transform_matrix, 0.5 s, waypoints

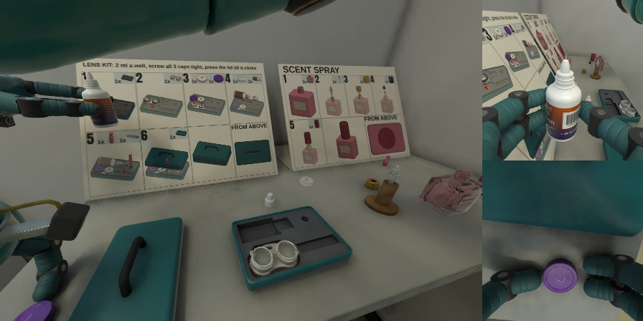R 315 159 -1, 0 0 -100, -99 -16 0, 35, tips 0 -27 130, 12 25 130, -12 26 130. L 501 131 184, 6 -98 -18, -100 -6 -1, 26, tips 0 22 145, 12 -21 146, -12 -21 146. Base. Head -14 26. Camera 194 -23 217, 87 -22 -44, -25 -97 0
right matrix: 0.159 -0.987 0.001 0.315 -0.987 -0.159 -0.004 0.159 0.004 0.000 -1.000 -0.001; gripper: 0.035; thumb: 0.000 -0.027 0.130; index: 0.012 0.025 0.130; middle: -0.012 0.026 0.130
left matrix: 0.004 -0.998 0.061 0.501 -0.185 -0.061 -0.981 0.131 0.983 -0.008 -0.185 0.184; gripper: 0.026; thumb: 0.000 0.022 0.145; index: 0.012 -0.021 0.146; middle: -0.012 -0.021 0.146
base: 0.000 0.000 0.000
head: -0.249 0.450

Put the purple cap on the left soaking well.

right matrix: 0.146 -0.989 0.000 0.314 -0.989 -0.146 -0.004 0.158 0.004 0.000 -1.000 0.005; middle: -0.012 0.026 0.131
left gripper: 0.011; thumb: 0.000 0.009 0.141; index: 0.012 -0.012 0.143; middle: -0.012 -0.010 0.143
head: -0.249 0.448
